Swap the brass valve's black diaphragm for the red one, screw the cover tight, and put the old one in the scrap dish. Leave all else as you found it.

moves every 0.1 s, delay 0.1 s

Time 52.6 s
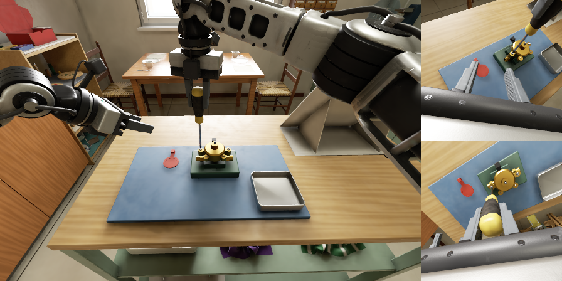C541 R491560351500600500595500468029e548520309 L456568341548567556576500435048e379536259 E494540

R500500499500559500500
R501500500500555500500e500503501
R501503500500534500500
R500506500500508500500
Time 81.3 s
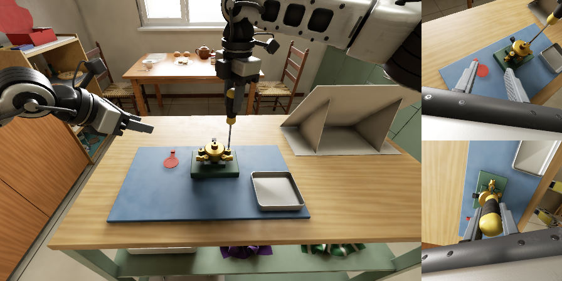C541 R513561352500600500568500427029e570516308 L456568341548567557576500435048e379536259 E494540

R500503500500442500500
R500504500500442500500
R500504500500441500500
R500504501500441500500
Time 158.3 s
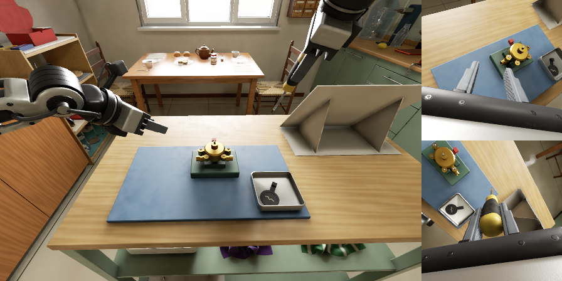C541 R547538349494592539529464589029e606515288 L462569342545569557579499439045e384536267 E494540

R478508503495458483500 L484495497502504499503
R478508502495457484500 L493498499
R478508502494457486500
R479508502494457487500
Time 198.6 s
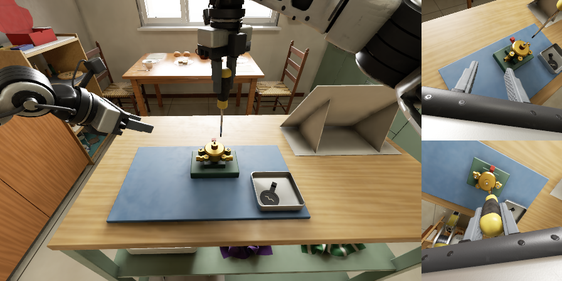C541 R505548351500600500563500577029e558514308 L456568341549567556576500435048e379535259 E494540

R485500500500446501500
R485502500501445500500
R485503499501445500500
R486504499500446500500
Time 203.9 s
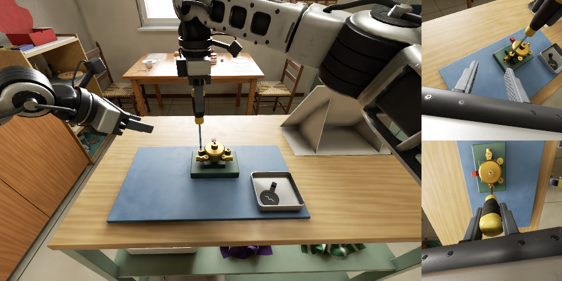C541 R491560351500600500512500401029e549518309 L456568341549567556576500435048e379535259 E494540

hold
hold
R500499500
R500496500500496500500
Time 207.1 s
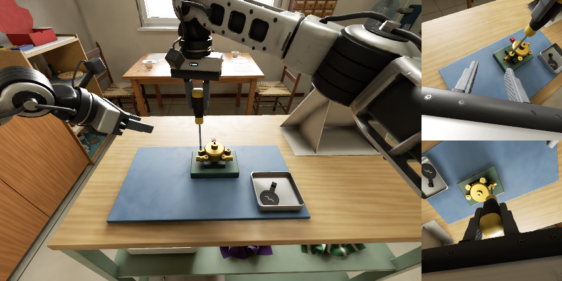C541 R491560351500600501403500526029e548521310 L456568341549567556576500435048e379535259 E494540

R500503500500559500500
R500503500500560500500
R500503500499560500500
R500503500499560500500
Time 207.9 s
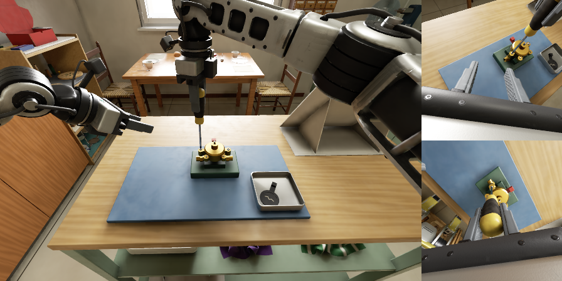C541 R491561351500600500553500585029e548520310 L456568341549567556576500435048e379535259 E494540

R500503500500560500500
R500503500500560500500
R500503500500559500500
R500503500499559500500
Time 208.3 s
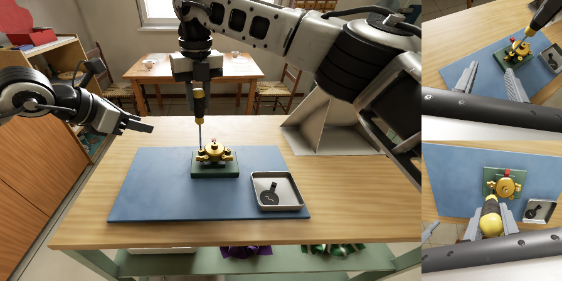C541 R491561351500600500599500513029e549520310 L456568341549567556576500435048e379535259 E494540

R500503500499560500500
R500503500500560500500
R500503500500559500500
R500503501499559500500
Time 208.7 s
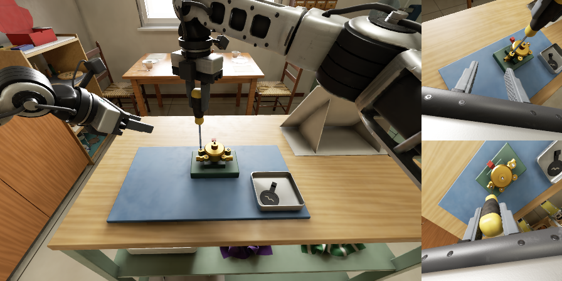C541 R491561351500600500580500441029e549519309 L456568341549567556576500435048e379535259 E494540

R500503501499560500500
R499503500500556499500
R500503500500535499500
R500503500500513500500
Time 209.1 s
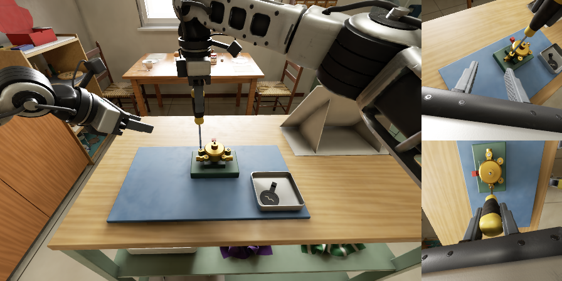C541 R491561351500600500513500401029e549518309 L456568341549567556576500435048e379535259 E494540

hold
hold
R500499500
R500496500499497500500
R500496500499476500500
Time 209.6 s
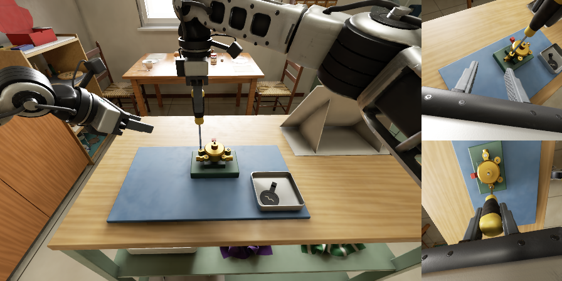C541 R491560351500600500508500400029e549518309 L456568341549567556576500435048e379535259 E494540

R500498500500454500500
R500500500501444500500
R500500500501442500500
R500499500500442500500
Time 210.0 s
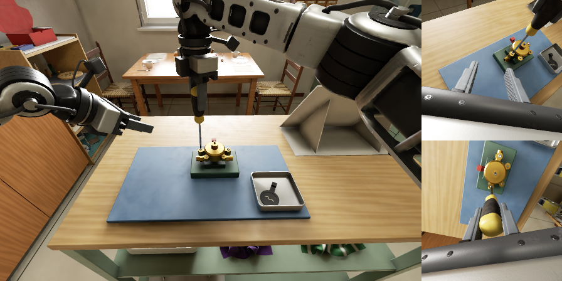C541 R491560351500600500560500420029e548518309 L456568341549567556576500435048e379535259 E494540

R500499500500442500500
R500500500500441500500
R500500500500441500500
R500500500500442500500
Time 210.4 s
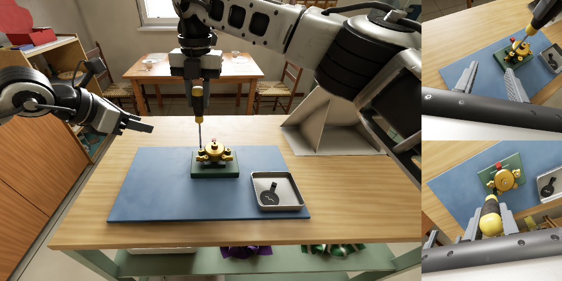C541 R491559351500600500600500495029e548519309 L456568341549567556576500435048e379535259 E494540

R500500500500442500500
R500500500500441500500
R500500500500441501500
R500500500500442501500
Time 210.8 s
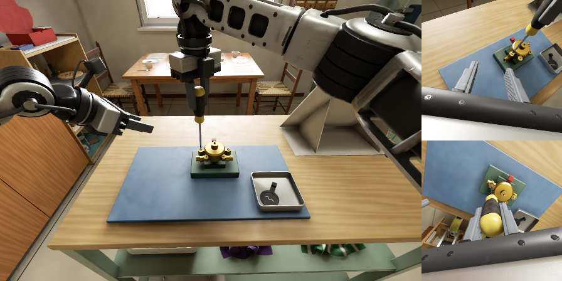C541 R491560351500600500559500581029e548520309 L456568341549567556576500435048e379535259 E494540

R501499500500442500500
R500499500500442500500
R500500500500442500500
R500501500500441500500
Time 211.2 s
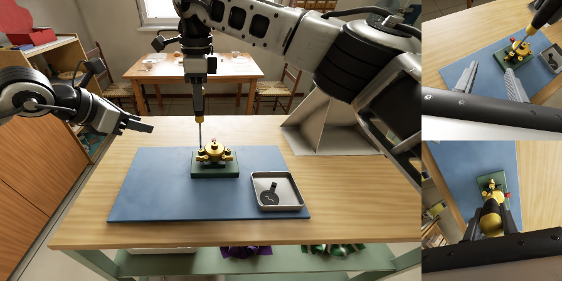C541 R491559351500600500476500597029e548520309 L456568341549567556576500435048e379535259 E494540

R500500500500441500500
R500500500500442500500
R500500500500442500500
R500499500500441500500
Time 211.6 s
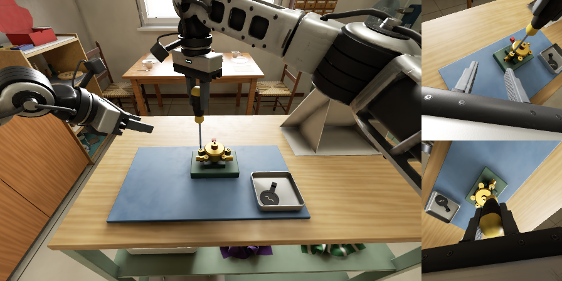C541 R491560351500600500410500543029e548521310 L456568341549567556576500435048e379535259 E494540

R500500500500445500500
R499503500500466500500
R499506500500492500500
R500505500500522500500
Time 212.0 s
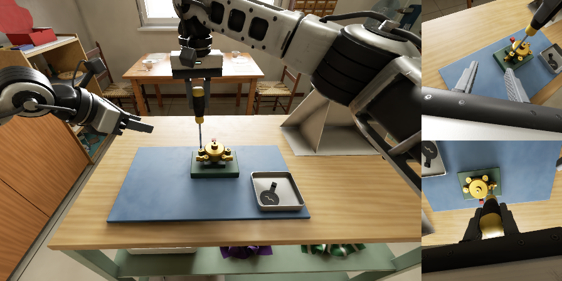C541 R491560351500600500402500483029e548521310 L456568341549567556576500435048e379535259 E494540

R501504500500546500500
R501503500499557500500
R500503500499559500500
R500503500500560500500
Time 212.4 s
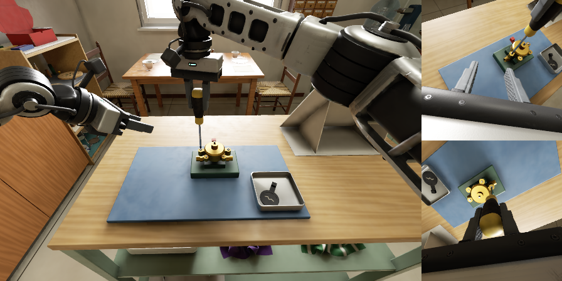C541 R491561351500600500407500536029e548521310 L456568341549567556576500435048e379535259 E494540

R500503500500560500500
R501503500499559500500
R501503500499559500500
R500503500499560500500
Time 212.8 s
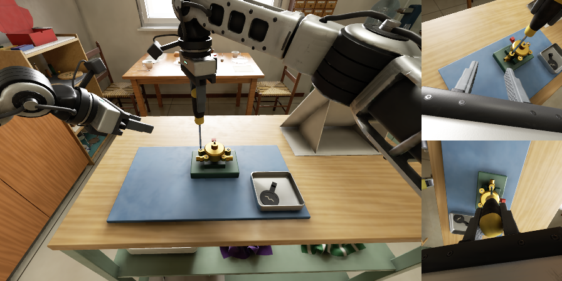C541 R491561351500600500468500595029e548521310 L456568341549567556576500435048e379535259 E494540

R500503500500560500500
R500503500500559500500
R500503500499559500500
R500503500499560500500
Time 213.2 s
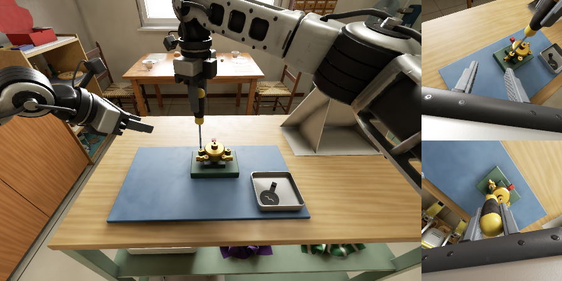C541 R491561351500600500562500579029e548520310 L456568341549567556576500435048e379535259 E494540

R500503500500560500500
R500503500500559500500
R500503500499559500500
R500503500499560500500
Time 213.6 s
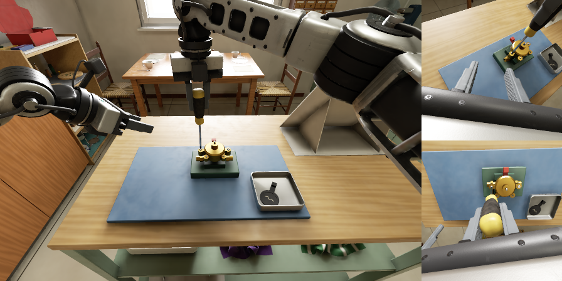C541 R491561351500600500600500503029e548520310 L456568341549567556576500435048e379535259 E494540

R500503500500560500500
R500503500500559500500
R500503500499559500500
R500503501499560500500
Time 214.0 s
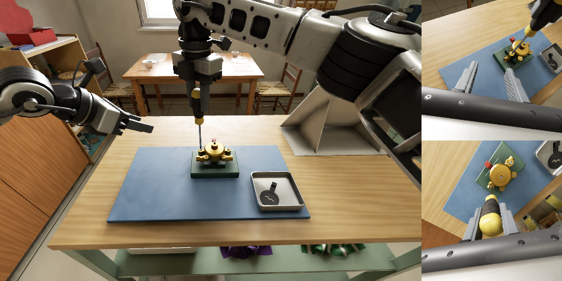C541 R491561351500600500566500425029e549519309 L456568341549567556576500435048e379535259 E494540

R500503500499556500500
R500503500500535500500
R500503500500513500500
hold
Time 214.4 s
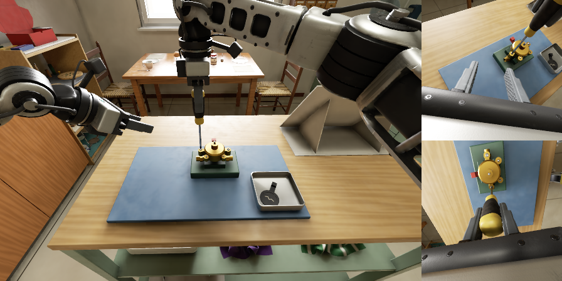C541 R491561351500600500510500400029e549519309 L456568341549567556576500435048e379535259 E494540

hold
R500499500
R500496500499496500500
R500496500500476500500
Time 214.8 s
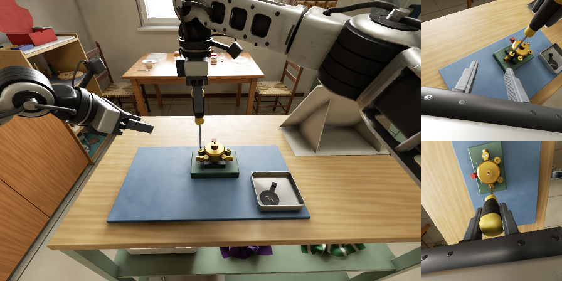C541 R491560351500600500508500400029e549518309 L456568341549567556576500435048e379535259 E494540

R499498500500454500500
R500499500500444500500
R500500500500442500500
R501500500501442500500
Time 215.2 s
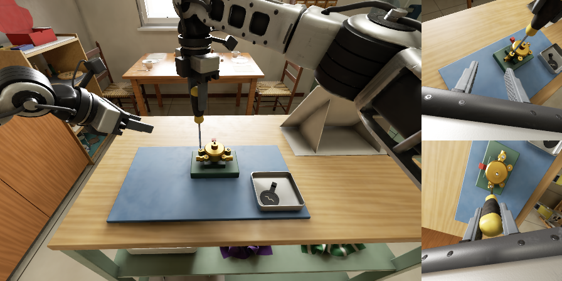C541 R491560351500600499569500427029e548518309 L456568341549567556576500435048e379535259 E494540

R500500500501442500500
R500499500500441500500
R500500500500441500500
R500500500500442500500
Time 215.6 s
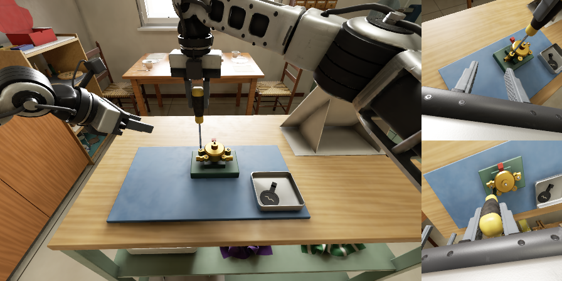C541 R491560351500600500600500507029e548519309 L456568341549567556576500435048e379535259 E494540

R500500500500442500500
R500500500500441500500
R500500500500441500500
R500500500500442500500
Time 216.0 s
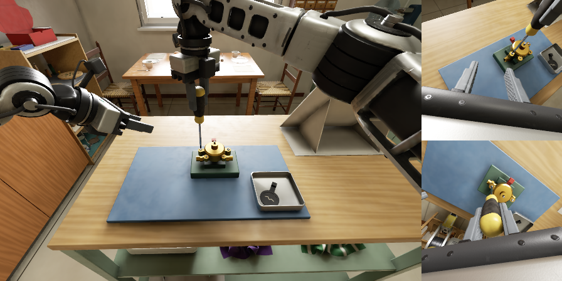C541 R491560351500600500559500581029e548520309 L456568341549567556576500435048e379535259 E494540

R500500500500442500500
R500500500500442500500
R500499500500442500500
R500499500500441500500
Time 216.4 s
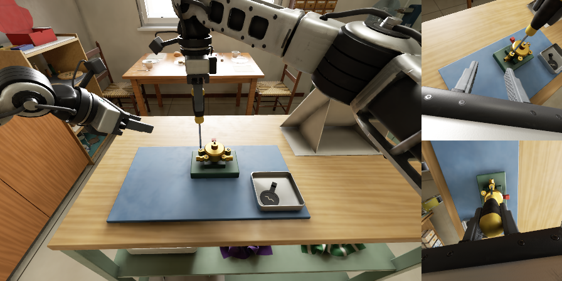C541 R491560351500600500476500597029e548520309 L456568341549567556576500435048e379535259 E494540

R500500501500441500500
R500500501500442500500
R500500500500442500500
R500500499500441500500
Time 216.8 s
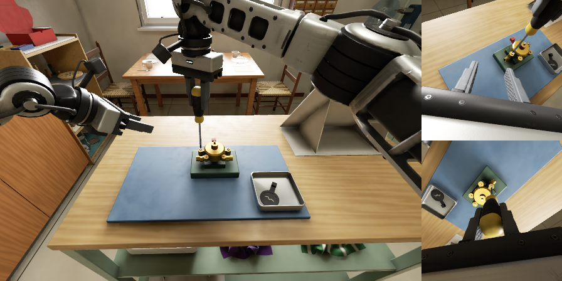C541 R491560351500600500410500543029e548521309 L456568341549567556576500435048e379535259 E494540

R500500500500445500500
R500503500500466500500
R500506500500492500500
R500505500500523500500
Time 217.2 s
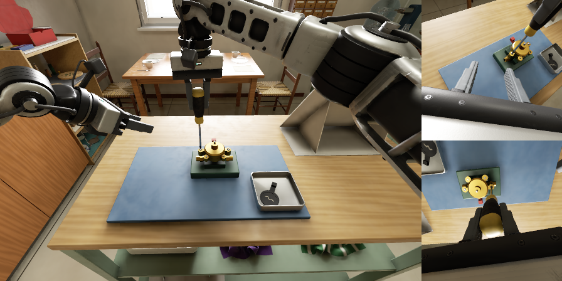C541 R491561351500600500401500483029e548522310 L456568341549567556576500435048e379535259 E494540

R500504500499546500500
R500503500499556500500
R500503500499559500500
R500503500500560500500
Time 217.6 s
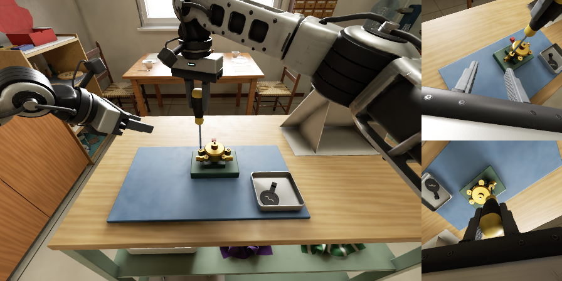C541 R491561351500600500411500546029e548521310 L456568341549567556576500435048e379535259 E494540

R500503500500560500500
R500503500499559500500
R500503500499559500500
R500503500500560500500
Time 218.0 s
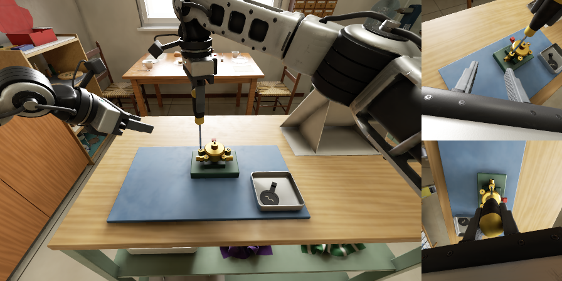C541 R491561351500600500479500598029e548521310 L456568341549567556576500435048e379535259 E494540

R500503499500560500500
R500503500499559500500
R500503500499559500500
R500503500500560500500
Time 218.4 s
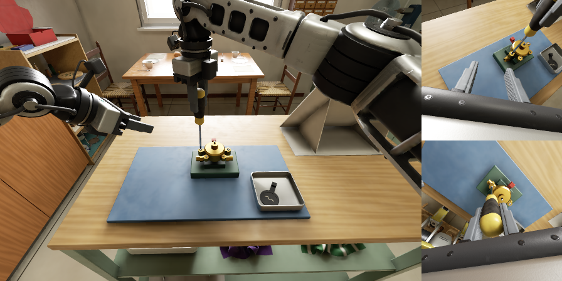C541 R491561351500600500562500579029e548521310 L456568341549567556576500435048e379535259 E494540

R500503500500560500500
R500503500499559500500
R500503500499559500500
R499503500500559500500
